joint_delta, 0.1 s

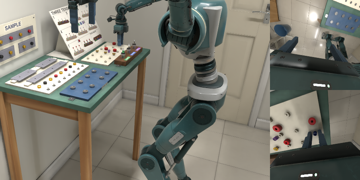R joints 102 51 -121 88 -81 69 -145, 501 -322 884, 0 0 -100, -2 -100 0, 22. L joints 10 130 1 94 130 -98 4, 333 464 1205, 0 0 -100, 0 -100 0, 110. Torso joints 386. Base. Camera -126 1332 1466, 26 -85 -45, -95 -32 5

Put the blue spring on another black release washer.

R500500500500500500500488 B500500500
